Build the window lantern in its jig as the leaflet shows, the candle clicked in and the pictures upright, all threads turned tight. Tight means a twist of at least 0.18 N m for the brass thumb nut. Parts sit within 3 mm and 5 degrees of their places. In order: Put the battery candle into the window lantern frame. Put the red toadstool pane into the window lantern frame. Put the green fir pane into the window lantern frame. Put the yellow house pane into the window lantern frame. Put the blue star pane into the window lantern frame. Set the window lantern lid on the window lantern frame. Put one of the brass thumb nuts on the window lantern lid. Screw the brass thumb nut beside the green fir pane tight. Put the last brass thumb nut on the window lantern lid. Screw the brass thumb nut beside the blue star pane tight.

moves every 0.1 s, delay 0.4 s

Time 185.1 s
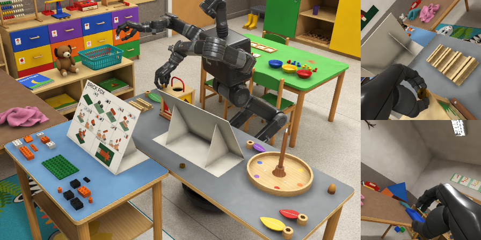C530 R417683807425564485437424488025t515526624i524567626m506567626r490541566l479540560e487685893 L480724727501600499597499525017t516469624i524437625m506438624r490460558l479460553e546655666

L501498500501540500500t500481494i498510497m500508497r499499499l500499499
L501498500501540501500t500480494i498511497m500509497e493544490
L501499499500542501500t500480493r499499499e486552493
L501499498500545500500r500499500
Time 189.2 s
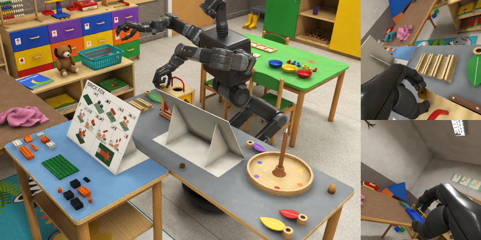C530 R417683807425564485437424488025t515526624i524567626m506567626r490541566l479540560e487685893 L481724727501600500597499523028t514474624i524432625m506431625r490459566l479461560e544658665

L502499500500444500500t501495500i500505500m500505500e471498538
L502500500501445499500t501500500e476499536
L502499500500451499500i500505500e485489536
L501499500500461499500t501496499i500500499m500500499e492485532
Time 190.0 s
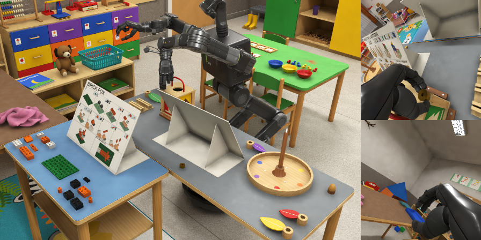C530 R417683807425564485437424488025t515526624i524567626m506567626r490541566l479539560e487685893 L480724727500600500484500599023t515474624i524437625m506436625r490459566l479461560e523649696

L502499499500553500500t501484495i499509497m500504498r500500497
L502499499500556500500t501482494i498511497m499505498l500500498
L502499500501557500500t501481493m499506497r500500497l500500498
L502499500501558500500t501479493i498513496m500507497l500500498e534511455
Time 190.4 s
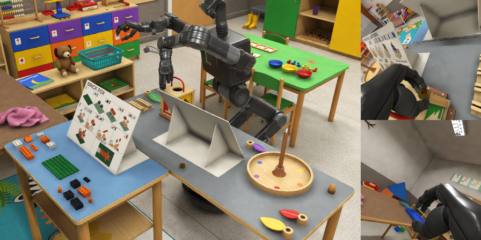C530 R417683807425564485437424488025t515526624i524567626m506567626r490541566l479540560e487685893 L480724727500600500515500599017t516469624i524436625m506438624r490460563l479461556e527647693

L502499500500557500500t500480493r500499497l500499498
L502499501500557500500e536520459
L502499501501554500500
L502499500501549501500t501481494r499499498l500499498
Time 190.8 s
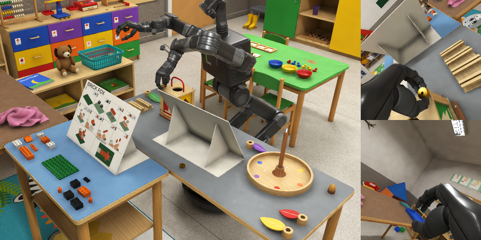C530 R417683807425564485437424488025t515526624i524567626m506567626r490541566l479539560e487685893 L480724726501600500582499558016t516468624i523436625m506438624r490460559l479460554e538649676

L502498500501545501500
L502498500500542501500t501483494i499512496m499507498r500499499l500499499e512519486
L501499500500540501500
L501499500501540500500t501484495m500506498r500499500e496538489
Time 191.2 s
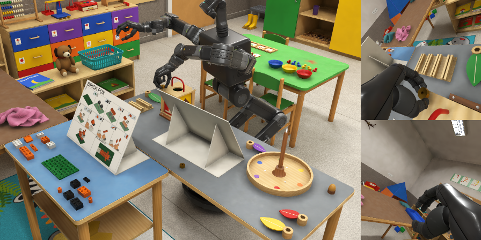C530 R417683807425564485437424488025t515526624i524567626m506567626r490541566l479540560e487685893 L480724727501600500599499486016t515468624i523436625m507438624r490459557l478459552e551658661

L502499500501542500500t501485496i498511497e488552491
L502499499501544500500t501486496i498510497m500505498
L502500499500548500500
L502499500500550500500t501490497i499507498m500504498
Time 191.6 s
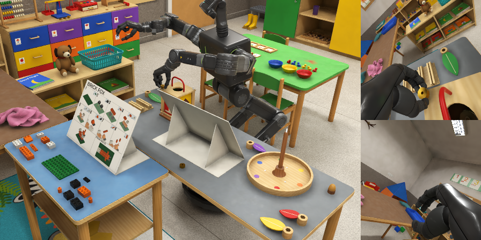C530 R417683807425564485437424488025t515526624i524567626m506567626r490541566l479539560e487685893 L480724727500600499575499433016t514469624i524437625m506438624r490458556l478458551e553668656

L502499500500542500500t500497500i500502500m500501500
L502499500500531500500t501500500i500499500m500499500
L503499500500517500500t501501500i500498500m500499500
Lt501501500i500498500m500498500
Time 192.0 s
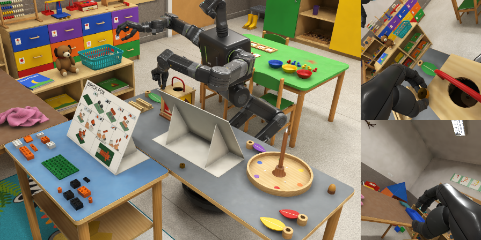C530 R417683807425564485437424488025t515526624i524567626m506567626r490541566l479539560e487685893 L480724727500600500517500401017t514469624i524437625m506438624r490457556l478458551e544683658

L502499499t501502500i500497500m500498500
Lt500503500m500497500
Lm501497500
hold
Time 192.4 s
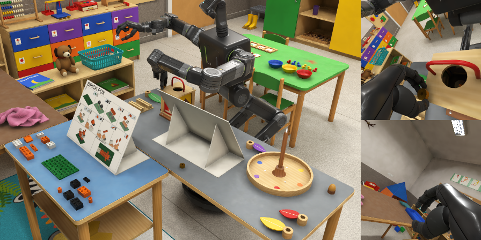C530 R417683807425564485437424488025t515526624i524567626m506567626r490541566l479540560e487685893 L480724727501600500488500401022t514472625i524435625m506436625r490457556l478458551e538686662

L501499500500492501500t501501500m500499500r500502502l500501501
L501499500500481501500r500501504l500501503e515494490
L501499499500466500500i500499500
L501499499500454500500r500501506l501501506
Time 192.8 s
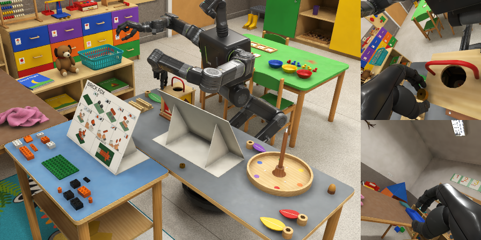C530 R417683807425564485437424488025t515526624i524567626m506567626r490541566l479539560e487685893 L481724727501600500488500401027t514474625i524432625m507432625r490457556l478458551e538686662

L502499499500451501500l501500503e530477487
L502499500500454501500r500501505l500500503e524469493
L502498500501457500500r500500502l500500502
L501499500501459500500r500500502
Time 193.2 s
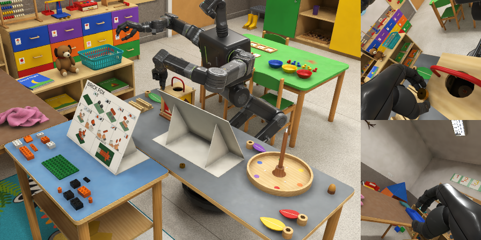C530 R417683807425564485437424488025t515526624i524567626m506567626r490541566l479540560e487685893 L480724727501600499532499405028t515475625i524432625m506432625r490459561l478460555e546682656

L501499500500459500500e501471508
L501499500500458500500e493469514
L501498500500457500500l501501501
L501499500500455501500
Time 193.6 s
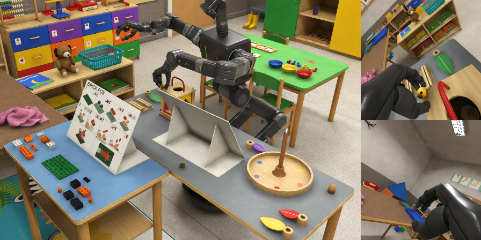C530 R417683807425564485437424488025t515526624i524567626m506567626r490541566l479540560e487685893 L481724726500600500582500443028t515475625i524431625m506432625r490460565l478460559e554670655

L501499500500450501500e470479528
L500499500500447500500
L500498500500445500500e462480543
L501499500500445500500
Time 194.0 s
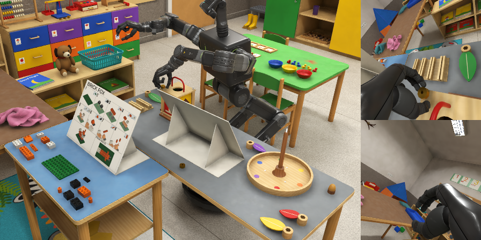C530 R417683807425564485437424488025t515526624i524567626m506567626r490541566l479540560e487685893 L481724727500600500600500502028t515475625i524431625m506432625r490460566l479461560e548660662

L502499499500444500500
L502499500500444499500t500495500i500504500m500503501e470497539
L502499500500445499500t500494500i500505500m500504501e474499537
L502499500500449499500t500497500i500505500m500505500e481495535
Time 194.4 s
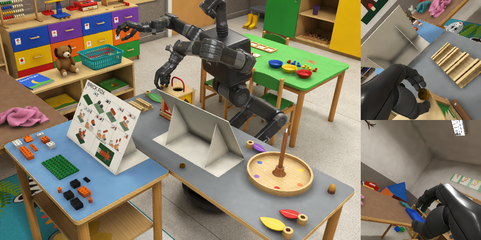C530 R417683807425564485437424488025t515526624i524567626m506567626r490541566l479540560e487685893 L480724727499600500570500571028t515475625i524431625m506432625r490460566l479461560e534652677

L502500500500459499500t501495499i499501500m500501499e489491529
L501499500500476500500t502489497i499503499m500503498r500500498l500500498e497487522
L501499500501501500500t503482494i499506497m500505497r500500497l500500497
L501499499501524500500t504480493i499509497m500507497l501500497
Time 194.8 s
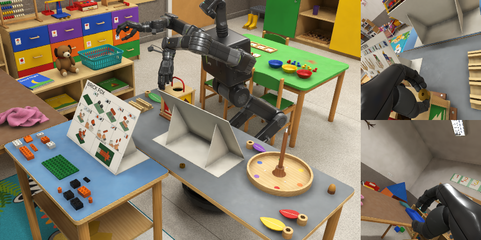C530 R417683807425564485437424488025t515526624i524567626m506567626r490541566l479540560e487685893 L481724726500600500499500600021t514472625i524436625m506436626r490460566l479461560e524651692

L501499499500541500500i498510497r500500497l501500497
L501498499500552500500t503481494i498512497m499507498r500500497
L501498500500555500500i498513496l500500498
L501498500501556500500t502481494r500500497l500500498
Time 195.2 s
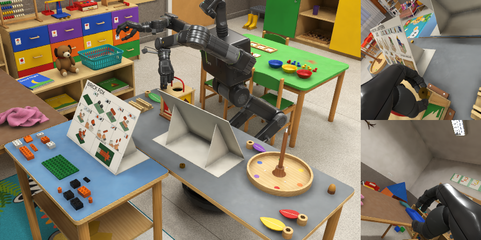C530 R417683807425564485437424488025t515526624i524567626m506567626r490541566l479540560e487685893 L481724727500600500494500600016t514468624i524435625m506438623r490460564l479461557e525647696

L501499500501555500500l500500498e532509458
L501499500500555500500t501483495i499511497m500503499r500499497l500499498
L502499500500556500500t501486495i499509497m501502499l500499498
L502499500500554500500t501487496i499509498e534523462
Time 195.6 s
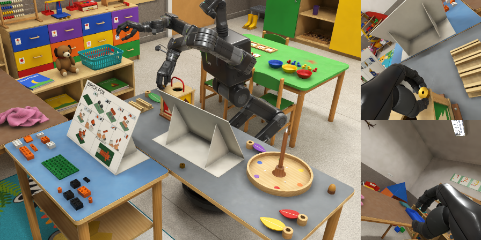C530 R417683807425564485437423488025t515526624i524567626m506567626r490541566l479540560e487685893 L481724726500600500566500575015t514468624i523435625m505440624r490460560l479461554e534647681

L502499500501548500500t501489497i499508498m500502499r499499498l500499499
L502499500501542500500t500491497i498510497m500502499e521516480
L502499500501540500500i498511497m500503499r500499499l500499499
L502500500501539500500t500491498r500498499
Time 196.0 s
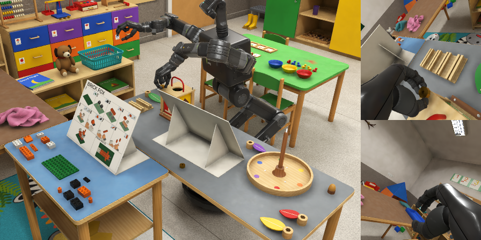C530 R417683807425564485437424488025t515526624i524567626m506567626r490541566l479539560e487685893 L480724726500600499600500504015t514467624i524434625m506439624r490459558l479460552e549655664

L501500500501539499500t501489497i498512497m500504499e497536488
L502500500500540499500e488551490
L503501499500542499500i499509498m500503499
L503501499500547499500t501491498i499508498
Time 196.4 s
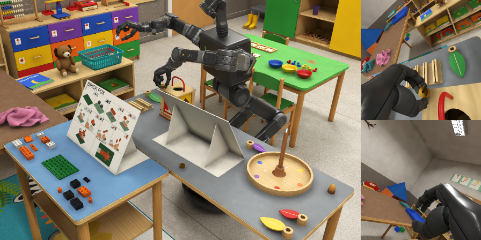C530 R417683807425564485437424488025t515526624i524567626m506567626r490541566l479540560e487685893 L480724727499600500585500448015t514467624i524434625m506439624r490458556l478459551e555662657

L504500501500551499500t501493498i499507498m500502499
L504500502500546498500t501497499i499503499m500501499
L504501501500536498500t501500500i500499500m501500500
L504500500500521499500t501500500i500498500m500499500
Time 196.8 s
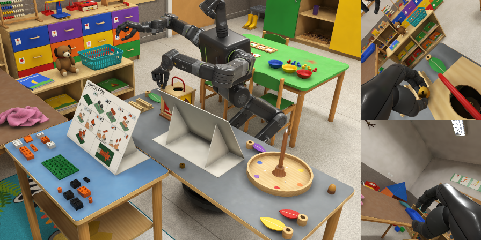C530 R417683807425564485437424488025t515526624i524567626m506567626r490541566l479540560e487685893 L480724726499600499540500408015t513467624i525435626m506439624r490457556l478459551e548679656

L504500500500509499500t501501500i500498500m500498500
Lt501502500i500497500m500497500
L504500501t501504500i500496500m500495501
Lt502500499i500501500m500499500
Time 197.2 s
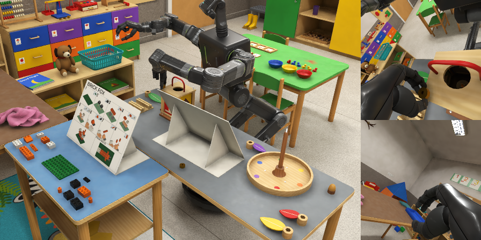C530 R416683807425565485437424488025t515526624i524567626m506567626r490541566l479540560e487685893 L480724726499600500490500401018t512469624i524434626m506439624r490457556l478459551e539685661

Lt502503500i500499500m500497500r500501502l500501501
Lt501502500i500501500m501499500r500503503l501503503
L501498500t501504501i500498500m501496501r500502506l501502505
L501497500t501502501i499500500m500499501r500501504
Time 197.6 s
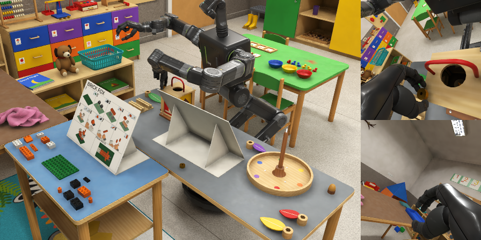C530 R417683807425564485437423488025t515526624i524567626m506567626r490541566l479540560e487685893 L481724726499600500488500401025t513472624i524431626m506434624r490457556l478459551e538685661

L501496500t501504500i499497500m500496501
L502495500t501500500i500501500m500500501r500500502l500500502
L502495499t500503500i500498500m500497500
L502494499t500502500i500498500r500500502l500500502
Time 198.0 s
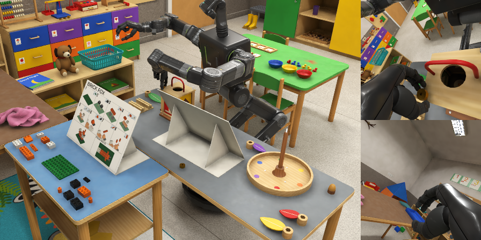C530 R417683807425564485437424488025t515526624i524567626m506567626r490541566l479540560e487685893 L480724727500600500488500401029t514475625i524431626m506431625r490460561l479461555e538685662

L501493499r500500502
L501491500r500500502l501500502
L501492500r500500502
L501495500
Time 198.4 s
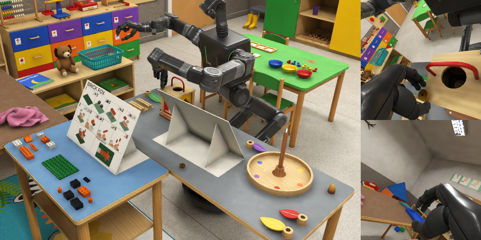C530 R417683807425564485437424488025t515526624i524567626m506567626r490541566l479539560e487685893 L481722726500600500488500401034t515478625i524429626m506429625r490460563l478461557e538684662

L501497500l500500501
hold
hold
hold
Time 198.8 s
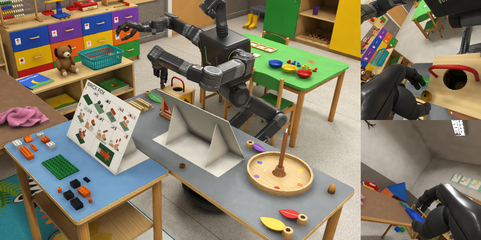C530 R417683807425564485437424488025t515526624i524567626m506567626r490541566l479540560e487685893 L481719727500600500488500401036t515478624i524428626m506428625r490460565l479461559e538683662

L501500499e501497500
L501502499
L501504499
L501507500
L501508499
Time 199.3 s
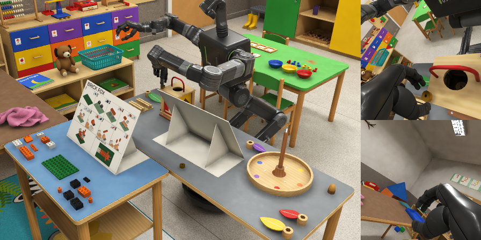C530 R417683807425564485437424488025t515526624i524567626m506567626r490541566l479540560e487685893 L480719727500600500488500401036t515478624i524428626m506428625r490460566l479461560e538683662

L501508499
L501506499
L502503500
hold
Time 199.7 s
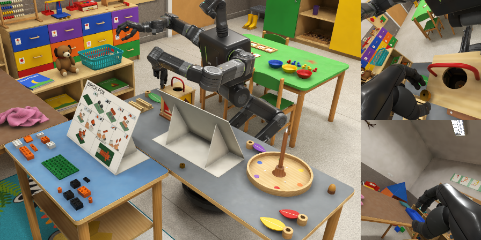C530 R417683807425564485437424488025t515526624i524567626m506567626r490541566l479539560e487685893 L480722727500600500488500401036t515478624i524428626m506428625r490460566l479461560e538684662

hold
hold
L501499500500489500500t500499500i500501500m500501500
L501499499500476500500t501493499i500504499m500504499r500500499l500500499
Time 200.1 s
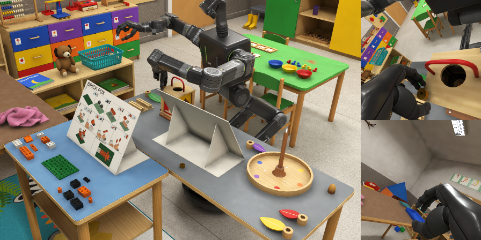C530 R417683807425564485437424488025t515526624i524567626m506567626r490541566l479540560e487685893 L480724726500600500488500401036t515478624i524428626m506428625r490460566l479461560e538685662

L501499499500461500500t500498500i500503500m500502500r500500501l500499500e527488484
L502499499500452500500t501495499i500503499m500502499r500501500
L502498500500452501500t501488497i499506499m500506498r500500498l500499498e528474489
L501499500501455501500t500498500i500501500m500501500r499500500l501500500e521468496
L501499500501458501500t500493499i500504500m500504500r500499498l501500498
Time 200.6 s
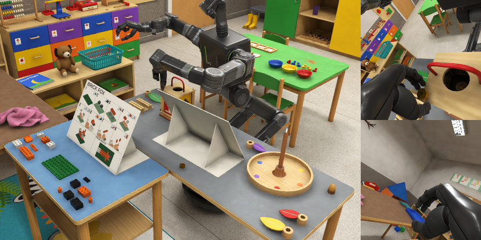C530 R417683807425564485437424488025t515526624i524567626m506567626r490541566l479540560e487685893 L480724726500600499511499401030t515475624i524430625m506430625r490460565l479461559e544683658

L501499500501459500500t499507502i501498501m500498502r500500502l500501501
L501498500500459500500i500498501r500500501e499470510
L501499500500458500500t500507501i500497500
L501498500500457500500t500502500i500499500m500499500
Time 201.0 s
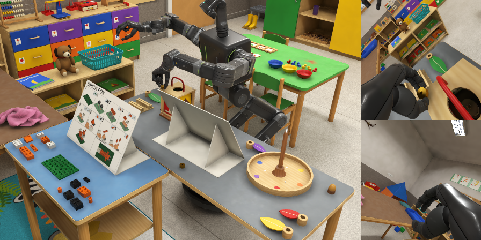C530 R417683807425564485437424488025t515526624i524567626m506567626r490541566l479540560e487685893 L480724726500600500571500430022t515470623i523433625m506433624r490460565l479460559e553671655

L501499500500454500500e476480522
L500499500500449500500
L500499500500446500500e464478538
L501498500500444500500
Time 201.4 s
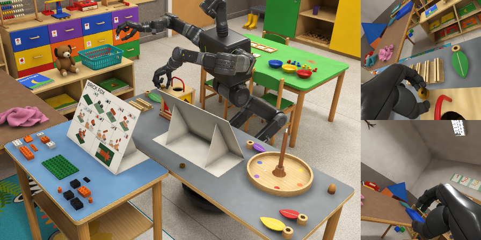C530 R417683807425564485437424488025t515526624i524567626m506567626r490541566l479539560e487685893 L481724726500600500598500481030t515476625i524431626m506431626r490460566l478461559e550661660

L502498500499444500500e464487544
L502499500499444500500t500499500i500501500m500501500
L501499499500445499500t500494500i500506500m500506500e471499538
L502500500500445499500e476501534
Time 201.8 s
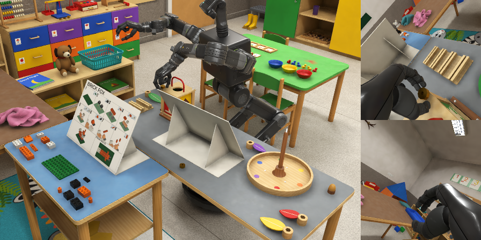C530 R417683807425564485437424488025t515526624i524567626m506567626r490541566l479540560e487685893 L480724726500600500585500553029t515476624i524431626m506431626r490460566l478461559e537653675

L502499500500452500500t500499500i500503500m500502500e484495532
L501500500500464500500t502494498i499501499m500501498
L501498500500484500500t503486496i499505498m500504497r500500497l501499498
L502499500501508499500t503478493i498509497m500508496
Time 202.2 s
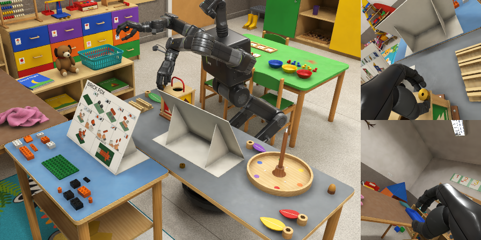C530 R417683807425564485437424488025t515526624i524567626m506567626r490541566l479540560e487685893 L480724726500600500521500598025t514474625i524434626m506434626r490460566l478461559e525651690

L502499499500530500500i499510497r500500497l501499497
L502499498500546500500t502479494i499512497m500507498r500500497
L501499499500554500500t502480493l500500498
L501499499501556500500r500500497l500500498
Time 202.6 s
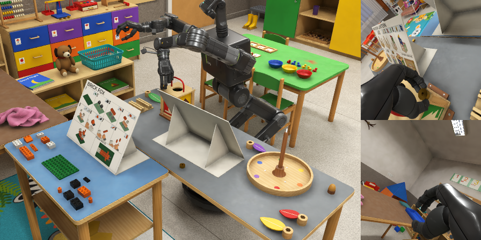C530 R417683807425564485437424488025t515526624i524567626m506567626r490541566l479540560e487685893 L480724727500600500481500598018t514470624i524436625m506438624r490460564l479461558e523650695

L501499500501556500500t502481493l500500498e530504461
L501499500500556500500t502483495i497510497m499505498r500499497l500499498
L502499500500557500500t501485495l500499498
L502499500501556500500t501486496i498509497r500499498l500499498e537521460
